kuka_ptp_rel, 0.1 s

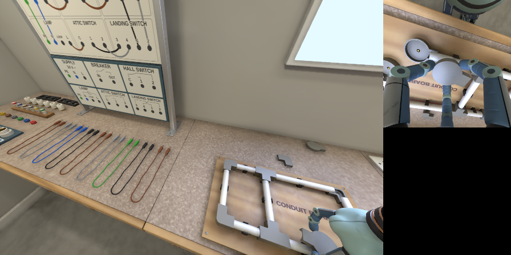R joints 30 -33 136 8 66 -101, 185 -81 73, 0 1 -100, 37 93 1, 51, tips 0 -33 146, 29 16 146, -29 17 146. Torso joints 79. Base. Camera 87 224 483, 75 12 -65, 16 -99 0

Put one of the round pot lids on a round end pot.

PTP_REL {A1 4.76, A2 1.36, A3 0.04, A4 1.11, A5 -0.74, A6 -8.64}
GRIP(36.0)
